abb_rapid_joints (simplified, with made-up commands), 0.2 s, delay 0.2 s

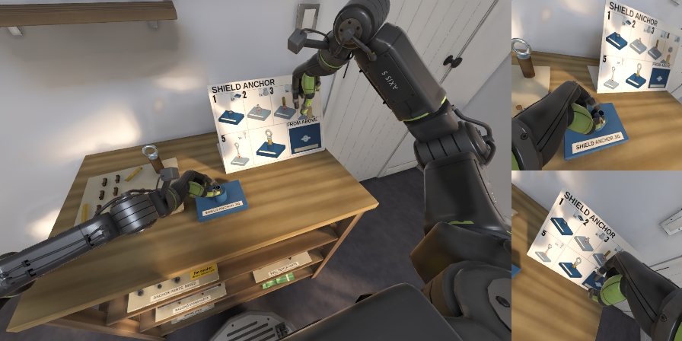R joints 82 54 -45 102 -113 101 -144, 512 -300 261, 0 0 -100, 100 0 0, 8, tips 15 30 124, 15 63 125, 6 44 75, -10 40 66, -21 39 60. L joints 63 40 -79 119 29 -45 112, 469 -32 74, 2 -78 -62, -100 -3 0, 5, tips 15 -32 124, 16 -59 126, 7 -45 63, -10 -42 56, -22 -41 51. Torso joints 368. Base. Camera 99 -28 499, 66 -23 -71, -33 -94 0
T_ROB_R: MoveAbsJ [82.1,54.2,-44.8,102.2,-112.9,100.6,-144.2], v10, fine, tool0;
T_ROB_R: g_MoveTo 8.4;
T_ROB_R: Set_thumb [14.8,29.9,124.5];
T_ROB_R: Set_index [15.4,62.8,125.2];
T_ROB_R: Set_middle [6.3,43.7,74.5];
T_ROB_R: Set_ring [-10.0,39.9,66.4];
T_ROB_R: Set_little [-21.4,39.4,59.7];
T_ROB_L: MoveAbsJ [63.0,39.8,-79.0,118.7,28.9,-45.3,111.8], v10, fine, tool0;
T_ROB_L: g_MoveTo 4.8;
T_ROB_L: Set_thumb [14.6,-32.3,124.4];
T_ROB_L: Set_index [15.6,-59.5,125.7];
T_ROB_L: Set_middle [6.6,-44.7,62.9];
T_ROB_L: Set_ring [-10.4,-42.1,56.4];
T_ROB_L: Set_little [-21.6,-40.8,51.2];
Set_torso [367.7];
Set_base [0.0,0.0,0.0];

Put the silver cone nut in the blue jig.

T_ROB_R: g_MoveTo 8.0;
T_ROB_R: Set_thumb [14.8,30.2,124.1];
T_ROB_R: Set_index [14.7,62.7,125.4];
T_ROB_R: Set_middle [6.2,43.5,73.9];
T_ROB_R: Set_ring [-10.1,39.9,66.5];
T_ROB_R: Set_little [-21.0,39.4,58.9];
T_ROB_L: MoveAbsJ [63.8,40.0,-78.9,119.0,30.3,-45.7,111.5], v30, fine, tool0;
T_ROB_L: g_MoveTo 10.5;
T_ROB_L: Set_thumb [14.9,-28.7,124.3];
T_ROB_L: Set_index [14.9,-64.5,125.5];
T_ROB_L: Set_middle [6.6,-44.2,66.4];
T_ROB_L: Set_ring [-10.4,-41.1,58.4];
T_ROB_L: Set_little [-21.6,-39.8,53.7];
